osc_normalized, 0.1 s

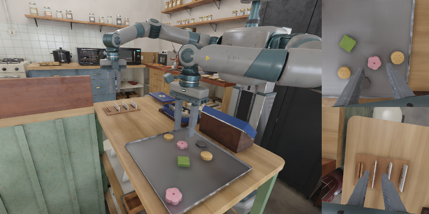R 755 -266 113, 0 0 -100, -100 -4 0, 30. L 623 209 71, 0 0 -100, 20 -98 0, 53. Base. Camera 950 603 345, -47 -81 -35, -87 48 5

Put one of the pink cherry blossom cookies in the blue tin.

[0.000, 0.000, 0.000, 0.000, 0.000, 0.000, 0.53, 0.000, 0.001, -0.003, 0.000, 0.000, 0.000, 0.18, 0.000, 0.000, 0.000]
